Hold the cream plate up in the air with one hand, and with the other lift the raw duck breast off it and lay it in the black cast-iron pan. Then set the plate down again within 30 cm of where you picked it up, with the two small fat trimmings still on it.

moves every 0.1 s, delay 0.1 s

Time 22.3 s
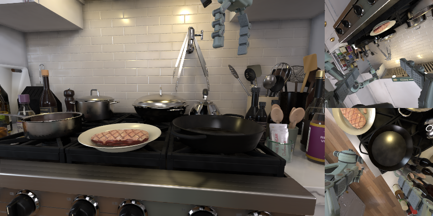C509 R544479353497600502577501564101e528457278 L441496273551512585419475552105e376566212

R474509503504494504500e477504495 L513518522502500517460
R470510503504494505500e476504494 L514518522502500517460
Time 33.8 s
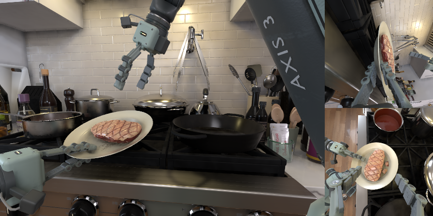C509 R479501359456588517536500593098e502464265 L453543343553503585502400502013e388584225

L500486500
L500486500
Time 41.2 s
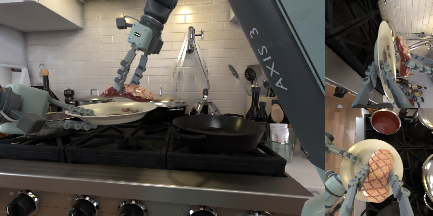C509 R477500363457588518540500592058e503464269 L455523344550532580516405528012e385556240

R542497505500512500500
R548496506500514500500e510495496
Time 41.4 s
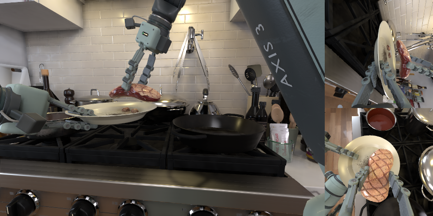C509 R485500365458588522547501588058e504464268 L455523344550532580516405528012e385556240

R552496506500515500500e512494497
R553496506500516499500e510495499
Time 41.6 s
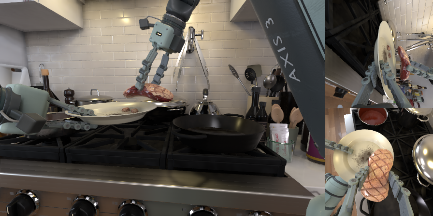C509 R496499366460588526556501583058e507462268 L455523344550532580516405528012e385556240

R553497506500516499500e509496501
R552499506500517499500
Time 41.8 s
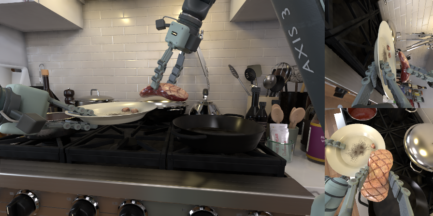C509 R507499368464588531566501575058e509461268 L455523344550532580516405528012e385556240

R552502506500517499500e497503510
R547509506500517499500
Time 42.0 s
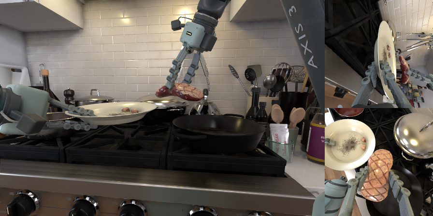C509 R519499369468588535575501566058e509462270 L455524344550532580516405528012e385556240

R541518505500517499500
R534528504500517499500
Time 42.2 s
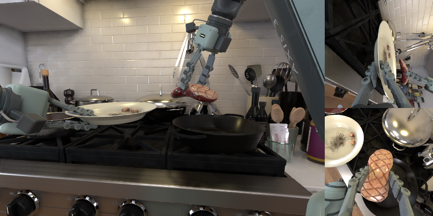C509 R529502371473588539583501556058e508462272 L455523344550532580516405528012e385556240

R526536503500517499500
R518541502500516499500e485507504
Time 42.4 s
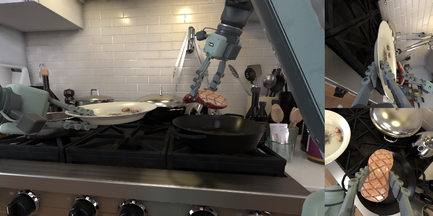C509 R536509372478588542589501545058e505464274 L455523344550532580516405528012e385556240

R514542501500514499500e486507504
R510537500500511499500e488508506
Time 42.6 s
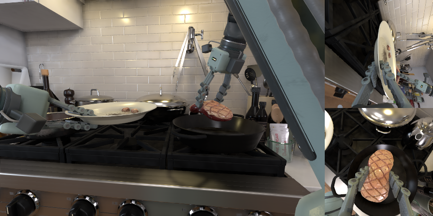C509 R540519372484588544594501534058e503465274 L455524344550532580516405528012e385556240

R508530500500509500500e490507506
R505522500500506500500e495504505
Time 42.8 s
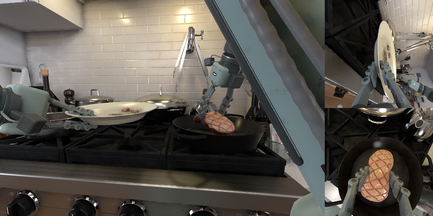C509 R542527373487588545596500527058e501467276 L455523344550533580516405528012e385556240

R504517500
R504515499
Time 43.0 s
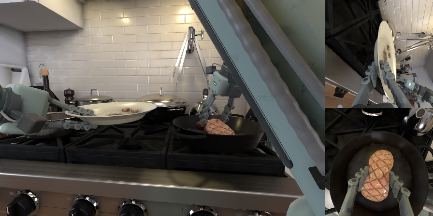C509 R543531373489588546597500523058e500467277 L455523344550532580516405528012e385556240

R503514499
R502509499
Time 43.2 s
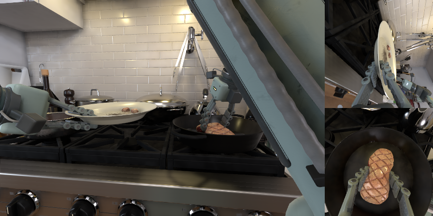C509 R544535373489588546597500523058e500467278 L455523344550532580516405528012e385556240

hold
hold
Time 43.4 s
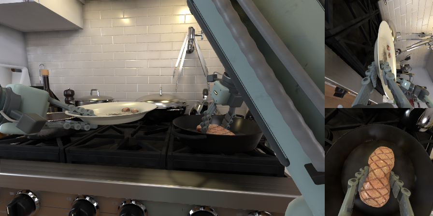C509 R544536373489588546597500523059e501467278 L455523344550532580516405528012e385556240

hold
R500503500500500500540
R500502500500500500540
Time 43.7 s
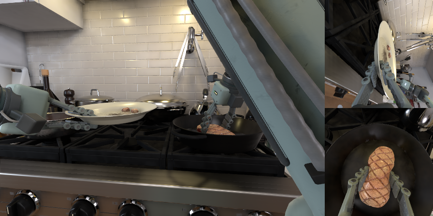C509 R544536373489588546597500523058e501467278 L455523344550532580516405528012e385556240

R500501500500500499540
R500501500500500499536
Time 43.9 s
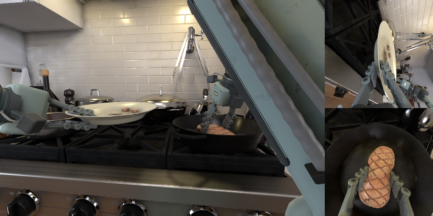C509 R544536373489588546597500523069e500467278 L455523344550532580516405528012e385556240

hold
hold
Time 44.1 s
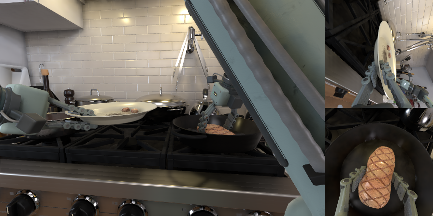C509 R544537373489588546597500523088e500467278 L455523344550532580516405528012e385556240

hold
hold
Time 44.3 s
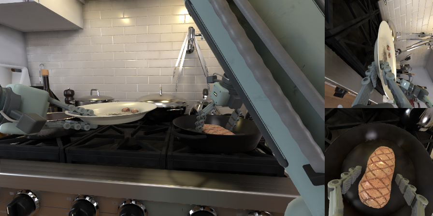C509 R544537373489588546597500523100e500467278 L455523344550532580516405528012e385556240

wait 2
R502490495 L499504499501500499500
R503480489 L498511498500500500500
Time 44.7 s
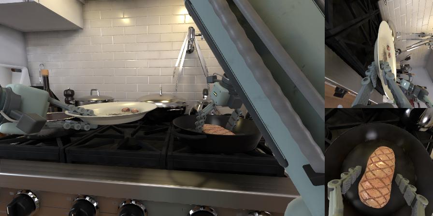C509 R544536373489588546597500523100e500467277 L455524344550532580516405528012e385556240

R504470484e503495483 L497519497
R504464482 L497524497499500501500
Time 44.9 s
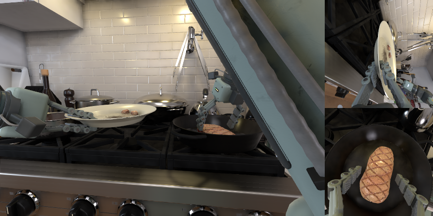C509 R545531370489588546597500523100e500466273 L454527344550534580517406529012e385558238

R505462480 L498526498
R505464481 L499524498e502515495
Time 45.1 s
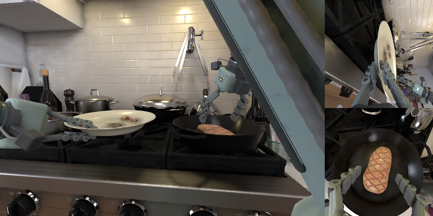C509 R546523366489588546597500523100e500466269 L454533343549536579518407531012e384561237

R504469484e495503496 L500520499e501515496
R503476488e491506504 L500514500e501510497
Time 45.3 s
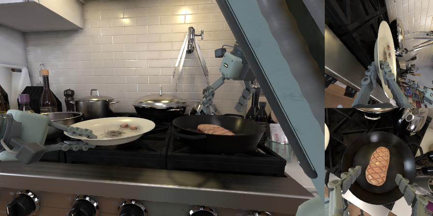C509 R547515362489588546597500523100e499466267 L454539343549536579518407531012e384564235

R501488494e494503505 L499511500e501507498
L500509499501500499500e502507498
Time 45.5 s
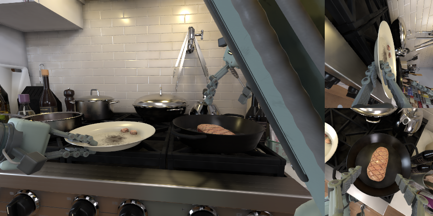C509 R548510359489588546597500523100e498467268 L454542343549536579518407532012e384566234

Le501504499
hold
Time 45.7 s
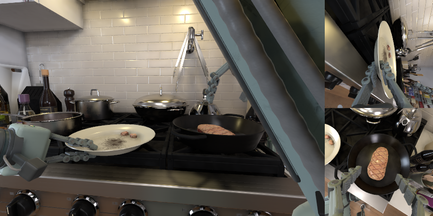C509 R548510359489588546597500523100e498467268 L454544343549536579518407531012e384567234

L500499499500501500500
hold
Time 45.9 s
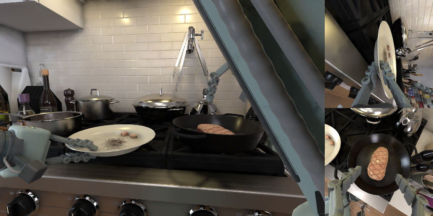C509 R548510359489588546597500523100e498467268 L453543343549536579518407531012e384567234

hold
hold
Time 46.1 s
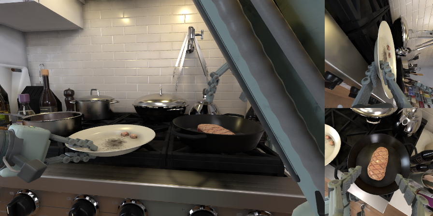C509 R548510359489588546597500523100e498467268 L454543343549536579518407531012e384567234

hold
R500500500
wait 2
R500500500 L500501500499500501537
hold
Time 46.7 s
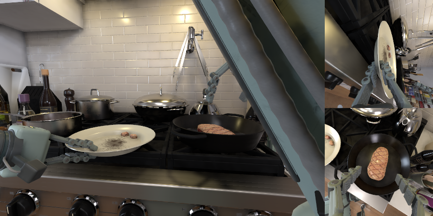C509 R548510359489588546597500523100e498467268 L454543343549536579518407531012e384566234

L500501500
hold
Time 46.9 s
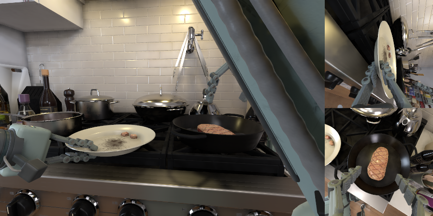C509 R548510359489588546597500523100e498467268 L454543343549536579519407531012e384566234

hold
hold
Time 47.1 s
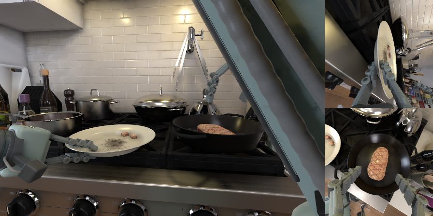C509 R548510359489588546597500523100e498467268 L454544343549537579519407531020e384566234

hold
hold
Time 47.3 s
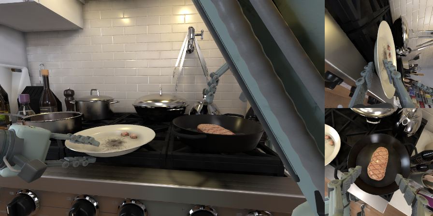C509 R548510359489588546597500523100e498467268 L454543343549537579519407532046e384566234

hold
hold
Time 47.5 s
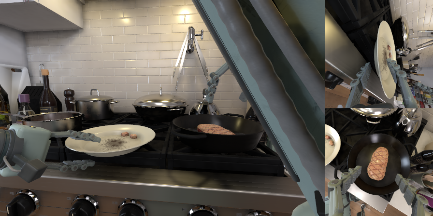C509 R548510359489588546597500523100e498467268 L454544343549537579519407532050e384566234

L498498497
L494496490
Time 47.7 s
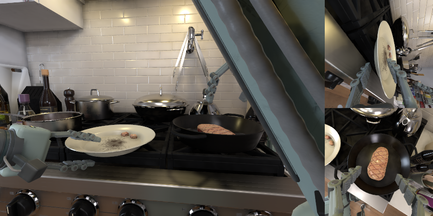C509 R548510359489588546597500523100e498467268 L454544343549537579519407532050e384566234

L489492483
L485489477
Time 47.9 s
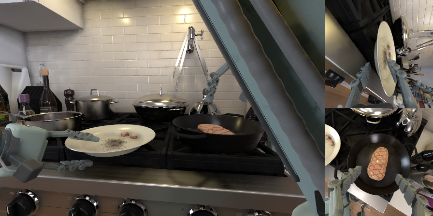C509 R548510359489588546597500523100e498467268 L452542340549537579519407532050e382566231

L482487472
L480485468
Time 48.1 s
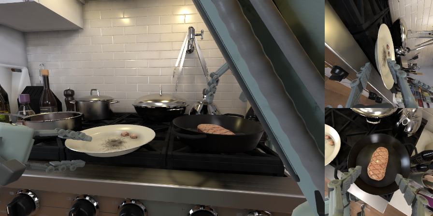C509 R548510359489588546597500523100e498467268 L448540334549537579519407532050e380565225

L480485467
L481486470
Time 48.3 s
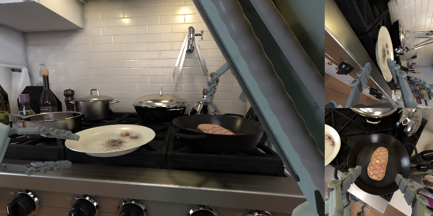C509 R548510359489588546597500523100e498467268 L444536327549537579519407532050e377563219

L484488475
L488491481
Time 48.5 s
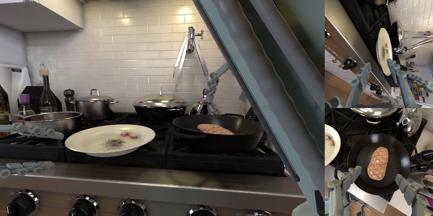C509 R548510359489588546597500523100e498467268 L440533321549537579519407532050e375562213

L492494488
hold
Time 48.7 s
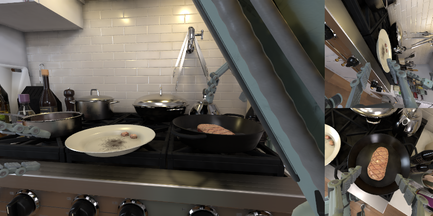C509 R548510359489588546597500523100e498467269 L437531317549537579519407532050e374562210

hold
hold
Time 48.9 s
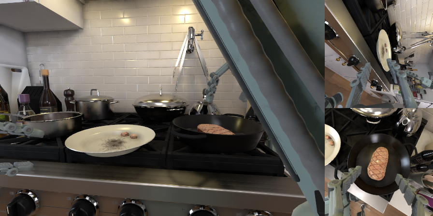C509 R548510359489588546597500523100e498467268 L437531316549537579519407532050e374562210

hold
hold
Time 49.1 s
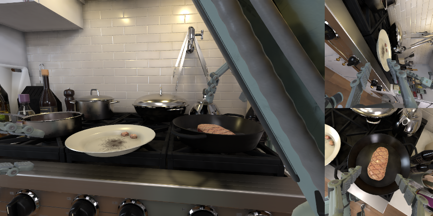C509 R548510359489588546597500523100e498467268 L437531316549537579519407532050e374562210

L500500500
hold
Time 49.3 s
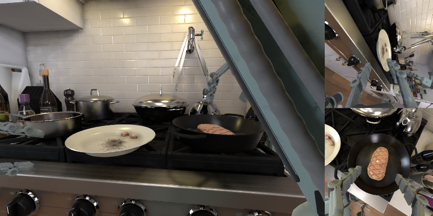C509 R548510359489588546597500523100e498467268 L437531316549537579519407532050e374562210

hold
hold
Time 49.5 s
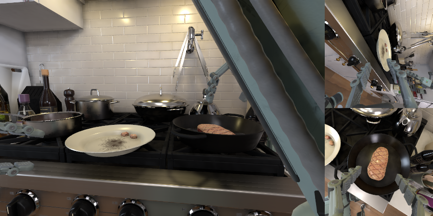C509 R548510359489588546597500523100e498467268 L437531316549537579519407532050e374562210

hold
hold
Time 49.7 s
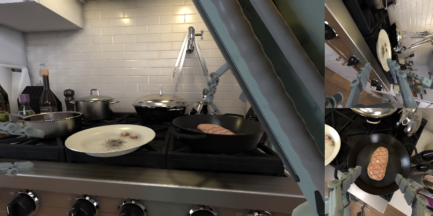C509 R548510359489588546597500523100e498467268 L437531316549537579519407532050e374562210

done
